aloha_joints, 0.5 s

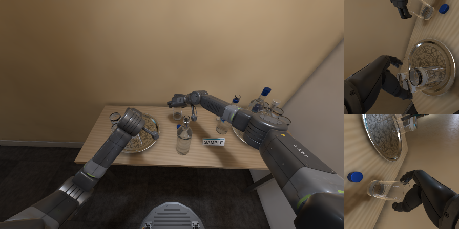R joints 67 15 -80 50 89 -29 -75, 673 -36 125, 60 -4 -80, 7 100 0, 68, tips 15 6 124, 23 90 126, 6 88 125, -10 40 66, -21 39 59. L joints 25 20 -35 117 -11 -98 5, 471 205 191, 14 55 -82, -97 24 0, 90, tips 15 5 124, 24 -99 126, 6 -99 126, -10 -40 66, -21 -39 60. Torso joints 348. Base. Head 0 47. Camera 77 0 698, 67 0 -74, 0 -100 0
[0.444, 0.345, -0.602, 2.035, -0.187, -1.719, 0.087, 0.93, 0.015, 0.005, 0.124, 0.024, -0.099, 0.126, 0.006, -0.099, 0.126, -0.010, -0.040, 0.066, -0.021, -0.039, 0.060, 1.164, 0.261, -1.400, 0.877, 1.548, -0.514, -1.314, 0.71, 0.015, 0.006, 0.124, 0.023, 0.090, 0.126, 0.006, 0.088, 0.125, -0.010, 0.040, 0.066, -0.021, 0.039, 0.059, 0.348, 0.000, 0.000, 0.000, -0.001, 0.821]

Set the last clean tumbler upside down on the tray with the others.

[0.444, 0.345, -0.602, 2.035, -0.187, -1.719, 0.087, 0.93, 0.015, 0.006, 0.124, 0.024, -0.099, 0.126, 0.006, -0.100, 0.126, -0.010, -0.040, 0.066, -0.021, -0.039, 0.060, 1.163, 0.260, -1.400, 0.876, 1.548, -0.514, -1.315, 0.63, 0.015, 0.007, 0.124, 0.024, 0.082, 0.126, 0.006, 0.085, 0.125, -0.010, 0.040, 0.067, -0.021, 0.039, 0.059, 0.347, 0.000, 0.000, 0.000, 0.000, 0.820]
